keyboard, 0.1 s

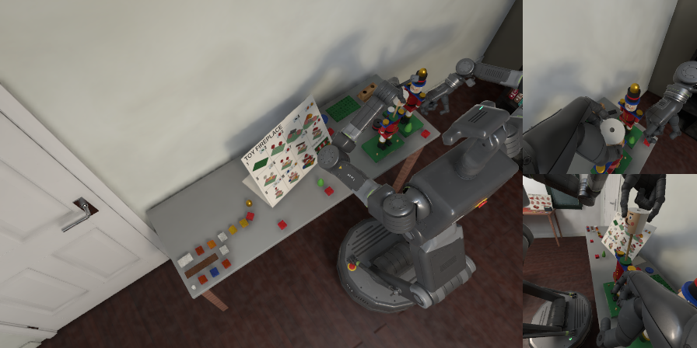R 626 1426 977, 1 85 -52, -100 0 -1, 30, tips 16 16 107, 16 79 107, 6 43 74, -10 40 65, -22 39 59. L 461 1289 987, 55 84 1, 10 -6 -99, 28, tips 15 -17 124, 15 -75 125, 6 -45 63, -10 -43 56, -22 -42 51. Base. Camera 1684, -7 89 45, 100 8 0

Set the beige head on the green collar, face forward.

L> d1 f3 x15
